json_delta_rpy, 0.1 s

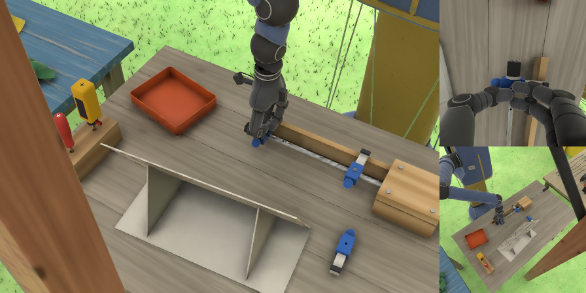R 716 -49 78, -1 1 -100, -99 -15 0, 0, tips 0 -11 158, 15 8 160, -15 5 159. Camera 1431 461 1043, -47 -44 -76, -65 76 -4

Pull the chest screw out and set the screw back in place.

{"arm": {"position": {"x": -0.9, "y": 5.3, "z": -0.1}}}
